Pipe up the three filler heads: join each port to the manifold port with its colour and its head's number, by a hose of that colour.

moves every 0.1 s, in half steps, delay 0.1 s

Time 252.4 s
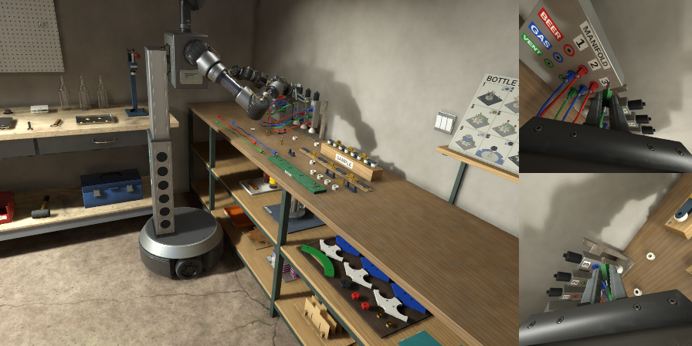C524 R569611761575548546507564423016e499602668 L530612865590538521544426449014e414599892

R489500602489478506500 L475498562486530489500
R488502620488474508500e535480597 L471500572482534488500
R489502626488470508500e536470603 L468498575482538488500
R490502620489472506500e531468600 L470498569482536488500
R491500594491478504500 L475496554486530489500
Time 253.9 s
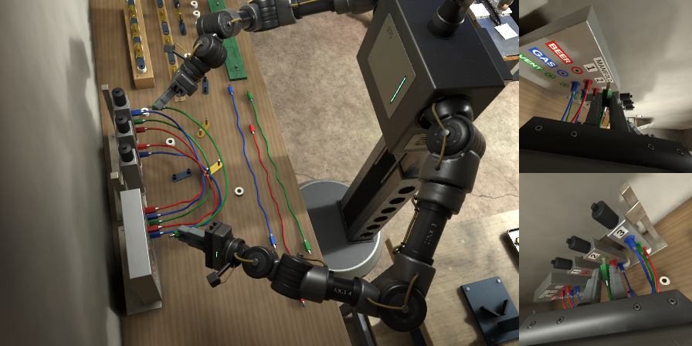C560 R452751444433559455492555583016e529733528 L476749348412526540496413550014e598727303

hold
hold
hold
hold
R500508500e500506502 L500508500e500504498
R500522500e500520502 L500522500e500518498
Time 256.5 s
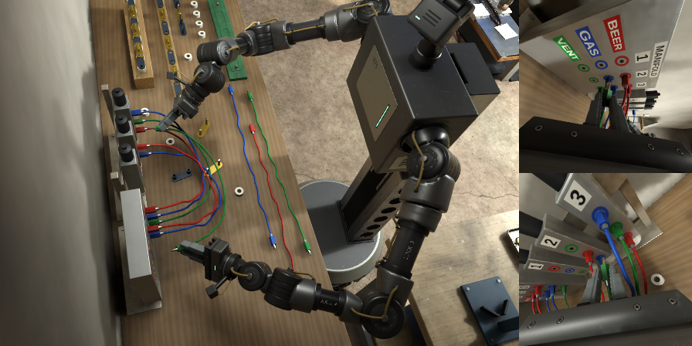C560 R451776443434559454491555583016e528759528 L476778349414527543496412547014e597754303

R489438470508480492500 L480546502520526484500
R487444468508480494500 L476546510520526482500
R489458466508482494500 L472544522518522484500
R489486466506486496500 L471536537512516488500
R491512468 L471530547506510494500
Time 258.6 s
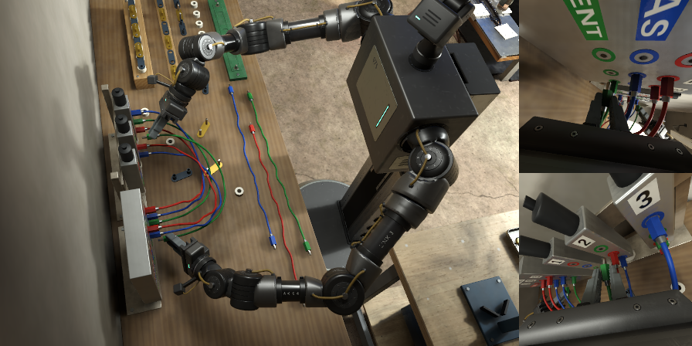C560 R447769431446566447479550584016e521745513 L465793361430529565492406533014e577757317

R480498494500498498500 L478498494
R476500494 L478498494
R480502494 L484500494
R488500496 L488500496
R490498496 L490498498
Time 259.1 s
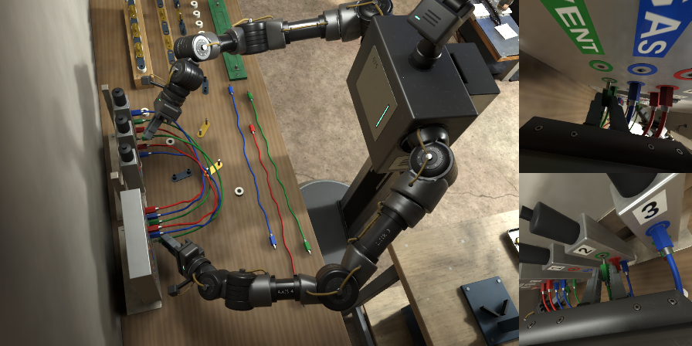C560 R443769430448567447479550584016e520742510 L461793360430529565492406533014e573756319

R484500496 L486500498
R480502496500502502500 L482500496
R484502496 L484500496
L486500496
hold
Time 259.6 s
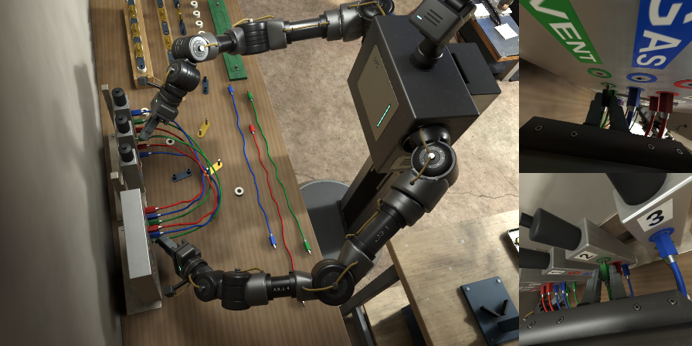C560 R441769429447567447479550584016e519740508 L459792359430529565491406533014e569755322

R490502498
hold
R486504498 L488500496
R478506496 L478502492500496502500
R468510495498502502500 L468506491
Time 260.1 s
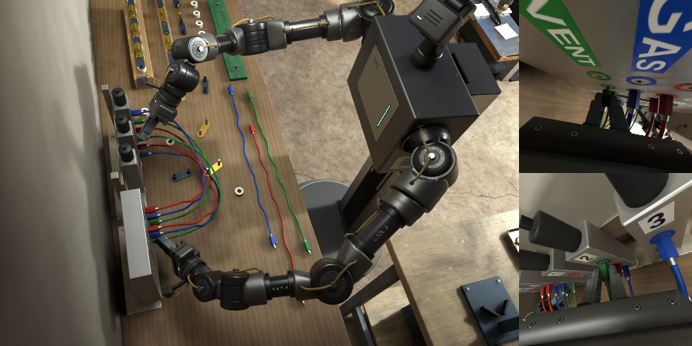C560 R440769429447566447479550584016e519740508 L459792359430529566492406533014e569754322

R458512493498504502500 L460508487500494502500
R450516491498506504500 L452510483500492502500
R444518489 L448512483
R446520491 L448514481500490502500
R446520491 L446514481
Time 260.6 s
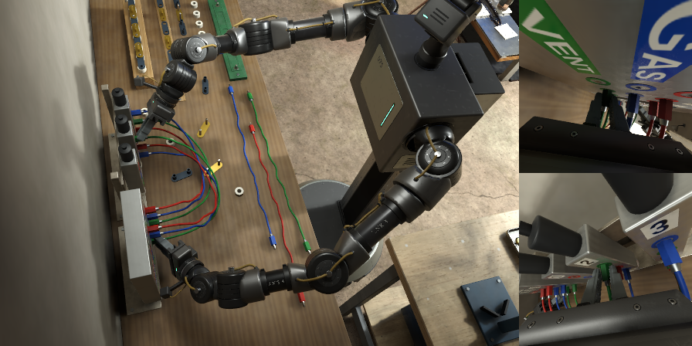C560 R439769428448566447478550584016e519737504 L457792359431529566492406533014e564753327

R456516493 L456512485
R470512495 L470508489498492502500
R486506498500504502500 L486504494498496502500
R500500500500502500500 L498500500498498502500
R506498500500500500500 L504498502
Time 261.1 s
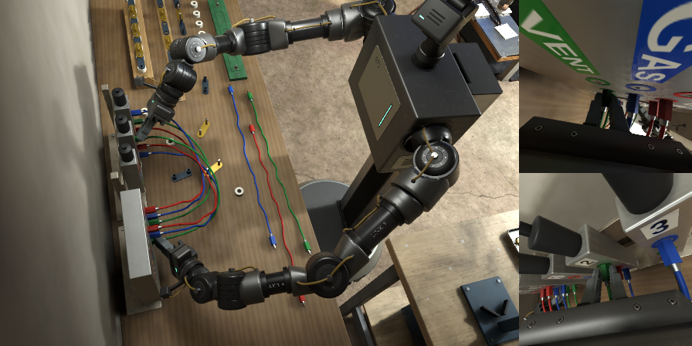C560 R439769428447567447479550584016e519738505 L457792359431529566492406533014e565753325

hold
hold
hold
R504498502500500500510 L502498502500502500511
R504498502500500500509
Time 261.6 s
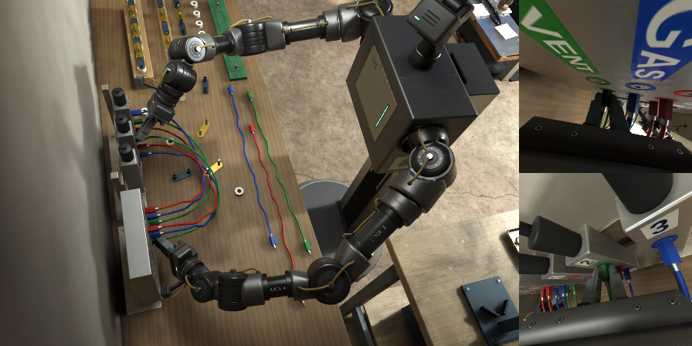C560 R439769428447567447479550584016e519740507 L457792359430529565492406533014e568754323

hold
hold
R504498502 L504498498
R516488512e498500522 L520496488e528498476
R530476523 L542490475500498500500
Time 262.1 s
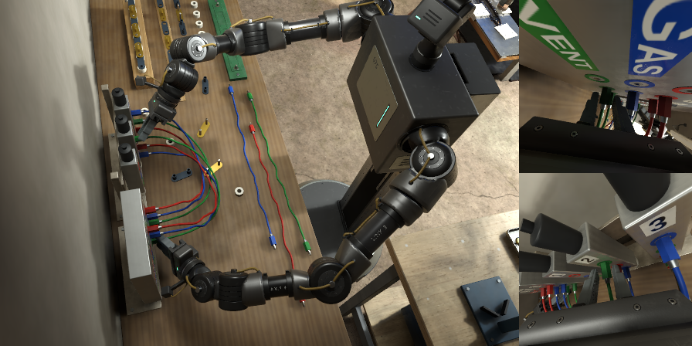C560 R440769429447567447479550584025e519740507 L458792359431529566492406533025e568754323

R541458537 L559478459
R541452541496502500500 L565462451498496500500
R533460543492510502500 L555436457492490502500
R523478540488516504500 L544414473488484502500
R515490542484522506500 L528396492484480502500
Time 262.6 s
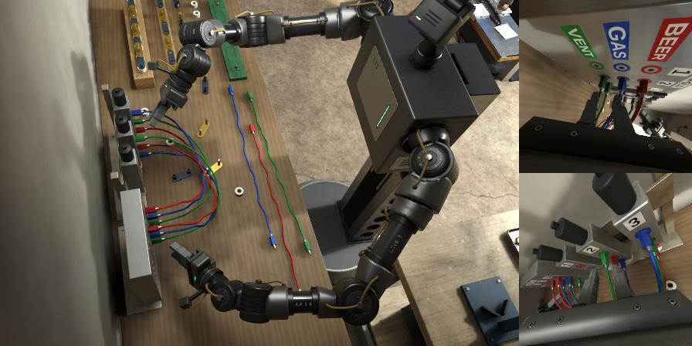C560 R448760437445565447482552583025e520741517 L470784350428531562491407536025e582753310

R511496548482524506500 L518394504480476502500e535456461
R507498564478528508500 L502408522478474504500e510462480
R501500582478530508500 L491428538476472504500
R494500600476530508500 L475454556476470504500
R490502612478530508500 L467472567476470502500
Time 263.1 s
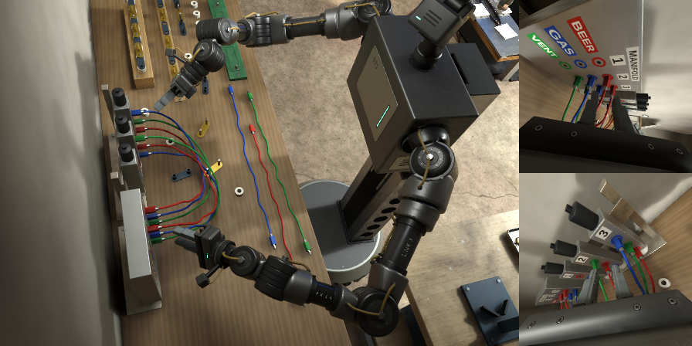C560 R450759451430553452495564577025e526753530 L472763353416537540485414548025e589745303

R486502616478530508500e552542587 L461486573476472502500
R488502612480528508500e551534581 L461490569478474504500
R490500588484522508500e543526563 L469496555482478504500
R493500564488516506500 L479496538488484502500
R497498532 L490498518494490500500
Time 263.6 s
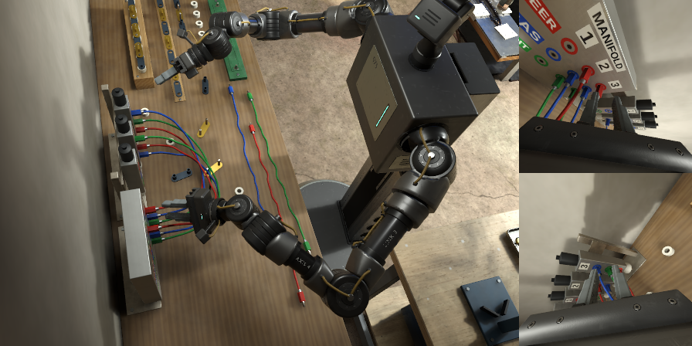C560 R447760476418541460506575565025e537762548 L464760368409539515476422558025e575747313

hold
L500502498
hold
hold
R500498500 L500496502
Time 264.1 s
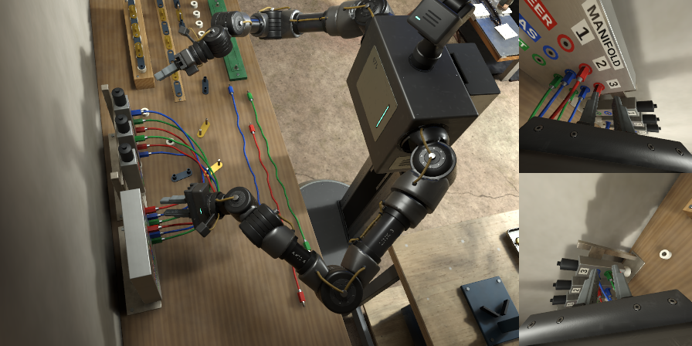C560 R447760478417540462507577564025e539764551 L463760370409540512474423558025e571748316

R500488500e500488500 L500488500e500484498
R500474500e500474500 L500472500e500470498
R502456500e500458500 L500458498e500456498
R502446500e498450500 L502446500e498450500
R502438500e496444498 L502438500e498444500
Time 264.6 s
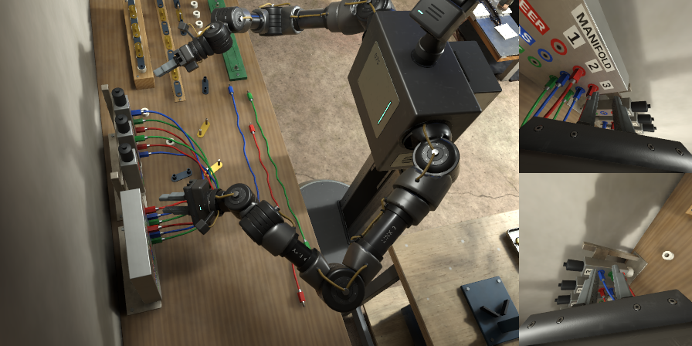C560 R447754478417540462507577564025e539760551 L463754370409540512474423558025e571743316

R500440500e496444498 L502440502e498444500
R500446500e498448500 L500446500e500448500
R500452500e500452500 L500452500e500452500
R500456500e502454500 L500456500e500454500
R500452500e500452500 L500454500e500452500
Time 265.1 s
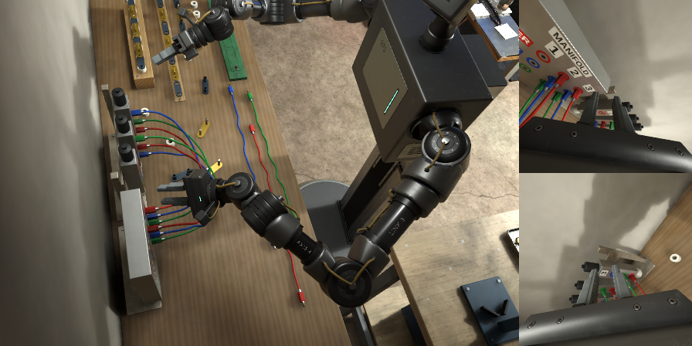C560 R447741478417539462507577564025e538747551 L463741370409540512474423558025e571731316

R500452500e500452500 L500452500e500452500
R502452500e500452500 L500452500e500452500
R502454500e502454500 L500452500e500454500
R500454500e502452500 L500454500e500452500
R500452502e500452500 L500452500e502452500
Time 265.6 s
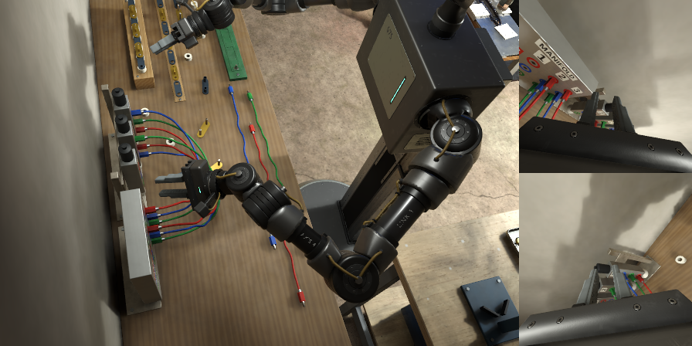C560 R447730478417540462507577564025e538736551 L463730370409540512474423558025e571719316

R500456500e502452502 L502456500e502454500
R500466500e506460502 L502466500e504460500
R500482500 L502480500
hold
hold
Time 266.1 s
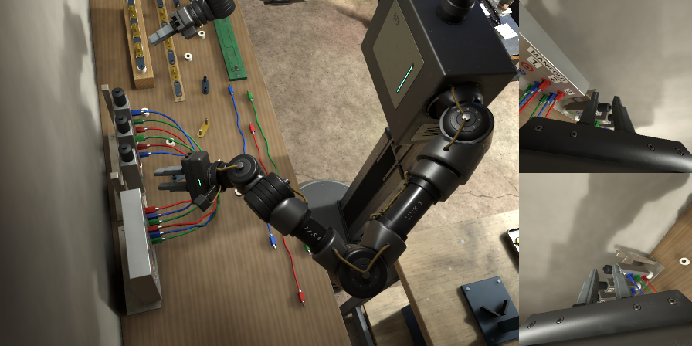C560 R447722478417540462507577564025e539726551 L464722370409540512474423559025e571710316

L498498500
R500496500
hold
B498500501
B488500504
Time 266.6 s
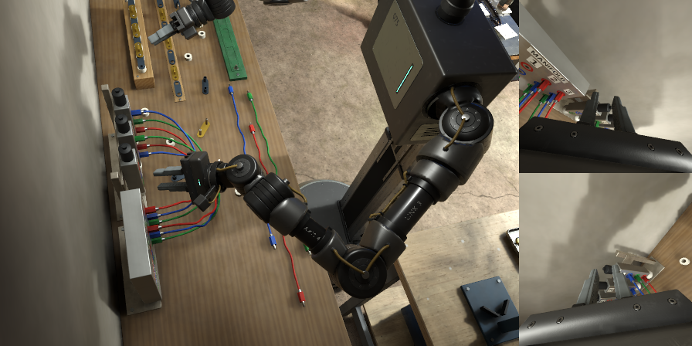C560 R447722478417540462507577564025e539726551 L463722370409540512474423558025e571710316

B473500508
B458500513
B448499517
B445499519
B448499516
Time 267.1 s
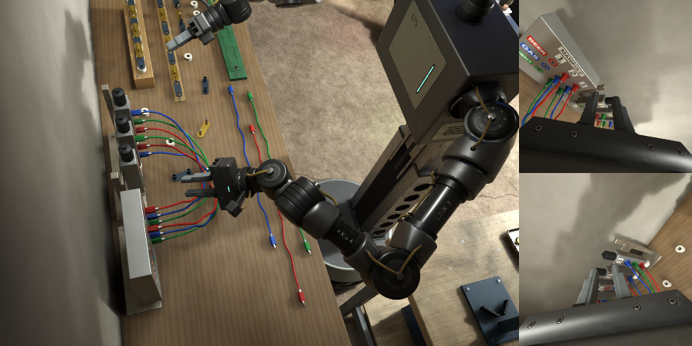C560 R463723473418540458504576564025e551726550 L484723366409540508472423557025e591710316

B459500511
B475500507
hold
hold
hold
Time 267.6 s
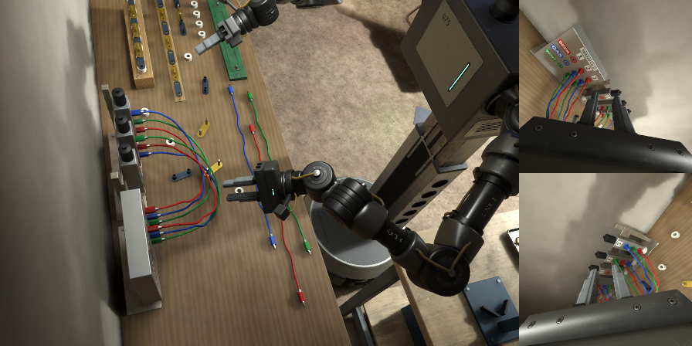C560 R478722471419539456502577564025e564726550 L502722364408540506470423557025e613710317

hold
hold
hold
hold
hold
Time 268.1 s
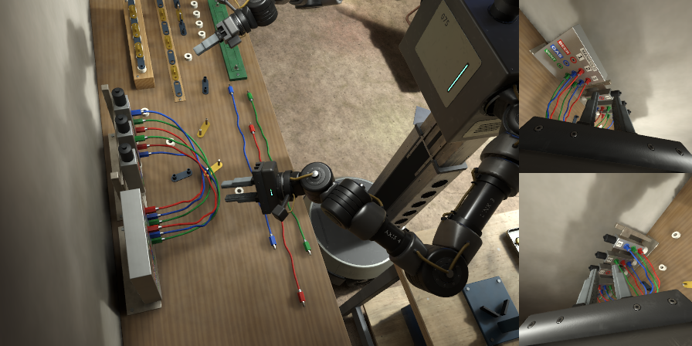C560 R478722471419539456502577564025e564726550 L502722364408539506470423557025e613710317

hold
hold
hold
R508520510504508498500 L518520500498494498500
R510548522506518494500 L530548499496486494504
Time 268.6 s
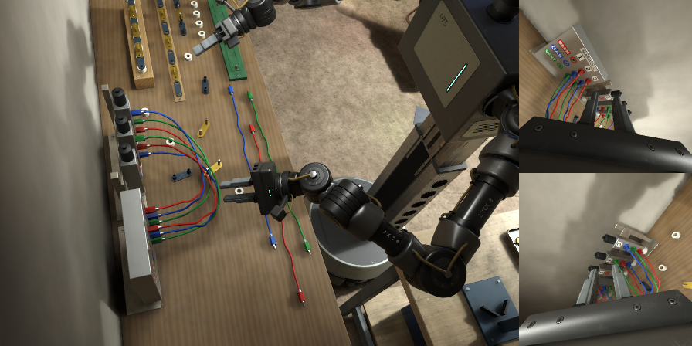C560 R478722471419540456502577564025e564726550 L501722363408540505470423557025e613710317

R517580532510528488500 L546580497492478490500
R519592538512534486500 L554592497490474488506e516540510
R523600542514536486500 L560600497490472486500e516542510
R525600544514538486500 L564600497490470486500e514540514
R529600543514538486500 L564600497490470486500e512538514
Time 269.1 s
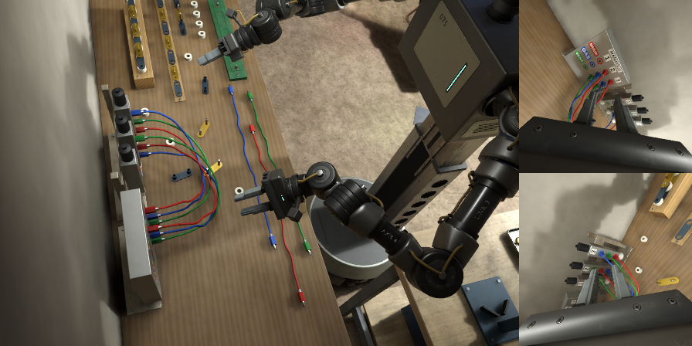C560 R481741479416550479525570567025e569733549 L513741363413547486454430554031e616717319

R531598543514536484500 L566600499490472484504e508532516
R537600543516536482500 L568600499490472482500e504534520
R541596543516536482500 L570596501492472480500
R547592541516534482500 L574594503492472478500
R553592543516534480500 L576592505492474478500
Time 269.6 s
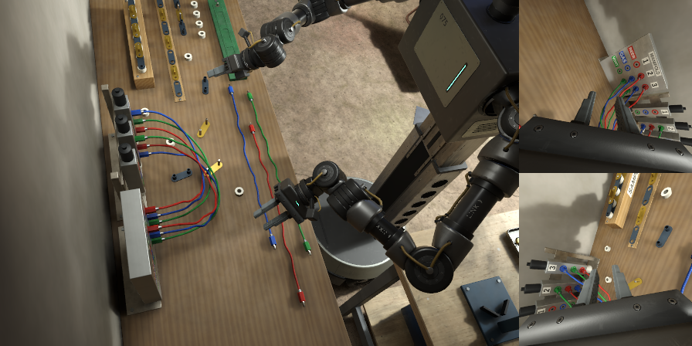C560 R489764489422562510553557563025e572737549 L528764362426556464433442546035e618726323

R559590543516532478500 L578588507492474476500
R563586541516532478500 L580588509493474472503
R569584539514532476500 L582584511495474470500
R573582539514532476500 L584582510495476468500
R577580541514532474500 L586580512495476468500
